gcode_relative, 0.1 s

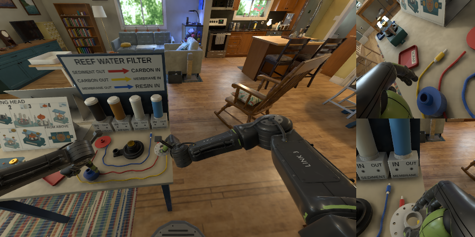R 470 82 93, 17 58 -80, 96 -27 1, 16, tips 16 24 124, 15 66 125, 6 45 62, -10 43 56, -22 41 51. L 357 426 78, 1 0 -100, -13 -99 0, 80, tips 15 1 125, 23 -94 126, 6 -94 126, -10 -40 66, -21 -39 60. Base. Head 0 42. Camera 106 2 622, 74 0 -67, 0 -100 0

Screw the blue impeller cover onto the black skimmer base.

T1 G91 G1 X0.0 Y0.0 Z0.0 A0.0 B0.0 C0.0 S1.4
T2 G91 G1 X0.8 Y0.7 Z-1.5 A0.0 B0.0 C0.0 S80.1
